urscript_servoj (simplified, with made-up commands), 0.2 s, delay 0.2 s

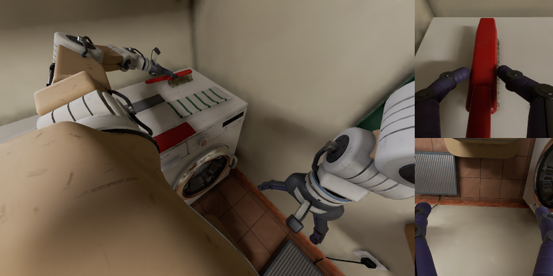R joints 111 -12 -90 97 -84 17 110, 283 14 46, 0 0 -100, 0 100 0, 126, tips 0 -74 146, 0 74 147. L joints 13 96 -46 51 4 38 -171, 399 798 66, 83 8 -55, 9 -100 -1, 33, tips 0 24 147, 0 -25 147. Torso joints 411. Camera 76 66 426, 40 51 -76, 79 -61 0
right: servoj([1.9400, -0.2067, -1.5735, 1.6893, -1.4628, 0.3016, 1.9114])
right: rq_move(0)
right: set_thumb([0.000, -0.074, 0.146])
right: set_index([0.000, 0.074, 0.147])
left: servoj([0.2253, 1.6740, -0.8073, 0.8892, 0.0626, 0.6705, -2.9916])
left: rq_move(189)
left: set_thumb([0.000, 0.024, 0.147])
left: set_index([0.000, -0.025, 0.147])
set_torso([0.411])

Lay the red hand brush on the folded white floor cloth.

left: servoj([0.2251, 1.6733, -0.8065, 0.8883, 0.0618, 0.6709, -2.9924])
left: rq_move(235)
left: set_thumb([0.000, -0.004, 0.133])
left: set_index([0.000, 0.015, 0.126])
